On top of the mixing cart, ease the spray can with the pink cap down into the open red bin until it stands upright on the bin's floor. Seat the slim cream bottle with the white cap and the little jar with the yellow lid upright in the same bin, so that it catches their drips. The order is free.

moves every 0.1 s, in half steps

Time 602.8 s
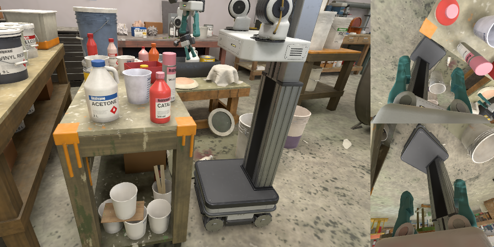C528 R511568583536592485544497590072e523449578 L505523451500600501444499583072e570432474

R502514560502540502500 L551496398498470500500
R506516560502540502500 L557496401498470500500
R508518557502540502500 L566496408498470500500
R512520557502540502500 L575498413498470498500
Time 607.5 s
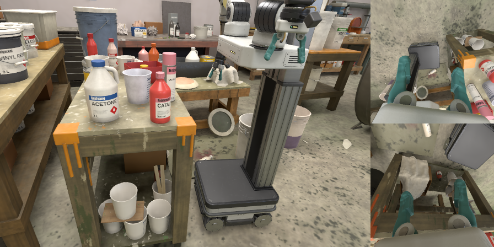C528 R555612631479595477572499431072e560485630 L568533405500600500402500520072e581438470

R500554502e500552502 L502550502e491546493
R502558502e501554504 L502554502e489546491
R502552502e500550502 L503550504e493546495
R502544502e500542500 L501542504e500544498
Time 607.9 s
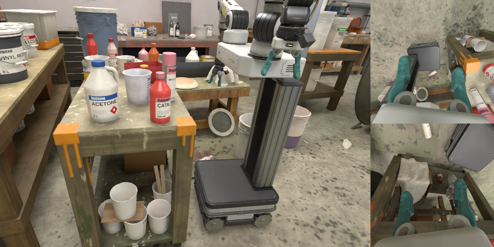C528 R555622631479595477572499431072e560495630 L568544405500600500402500520072e580447470

R502542502e500540498 L502540502e500544500
R502544502e500542498 L500542502e498546498
R500546502e500544500 L502542502e498546498
R500546502e500544500 L502544502e498544498
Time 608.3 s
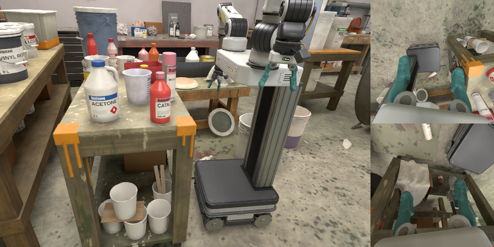C528 R555631631479595477572499431072e560504630 L568552404500600500402500520072e580456470

R500544502e500544500 L502542502e498544498
R502546502e500544500 L501544504e496544499
R502544502e498542500 L503542504e498544498
R502544502e498542500 L503542504e498544498
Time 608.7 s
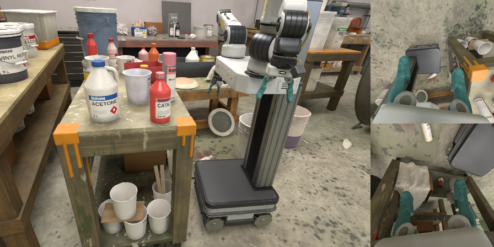C528 R555640631479595477572499431072e560513630 L568561405500600500402500520072e580465470

R500542502e500540498 L500540502e498544498
R500544502e500542500 L500540502e498544498
R500542502e500540500 L502540502e498544498
R502542502e498542498 L502540502e498544498
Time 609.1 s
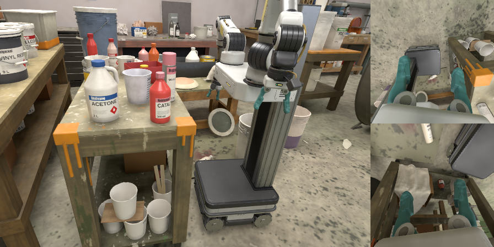C528 R555649631479595477572499431072e560522630 L568570405500600500402500520072e580474470

R502546500e500544500 L502546502e495546497
R500546500e500544500 L500544502e498546498
R500548500e500546500 L503546504e498546498
R500546502e498544500 L502542502e498546498
